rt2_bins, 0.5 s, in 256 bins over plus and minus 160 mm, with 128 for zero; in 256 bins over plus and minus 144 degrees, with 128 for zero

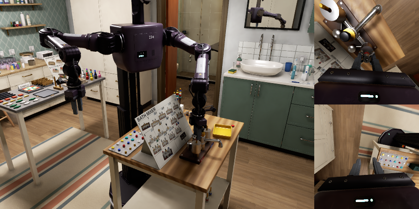R 205 -470 310, 0 0 -100, -64 77 0, 36. L 551 38 146, 0 0 -100, 94 -34 0, 29. Base. Camera 1337 -781 814, -75 53 -40, 58 81 -1

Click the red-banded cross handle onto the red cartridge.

0 128 128 128 128 128 128 173 128 128 119 128 128 128 207 128 128 128
